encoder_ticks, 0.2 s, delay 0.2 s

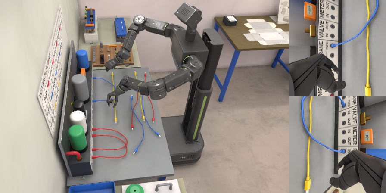R joints 94 40 -117 104 37 -62 42, 584 -199 95, 22 -54 -81, 85 51 -11, 12, tips 13 22 105, 13 57 105, 5 36 62, -9 34 55, -18 32 50. L joints 95 37 -118 103 38 -63 45, 586 194 96, 20 55 -81, -87 48 11, 11, tips 13 -23 105, 13 -56 105, 6 -37 62, -8 -33 55, -18 -32 50. Torso joints 716. Base. Camera 573 1339 1279, -13 -71 -69, -99 14 4
3119,2499,714,3228,2473,1345,2529,12,13,22,105,13,57,105,5,36,62,-9,34,55,-18,32,50,3129,2474,700,3217,2482,1327,2563,11,13,-23,105,13,-56,105,6,-37,62,-8,-33,55,-18,-32,50,716,0,0,2048

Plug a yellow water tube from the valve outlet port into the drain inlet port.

3073,2477,701,3244,2406,1197,2770,12,12,22,105,13,57,105,5,36,61,-9,34,55,-17,32,49,3073,2486,702,3242,2403,1199,2763,12,13,-23,105,12,-57,105,6,-37,62,-8,-33,56,-17,-32,49,715,0,0,2048
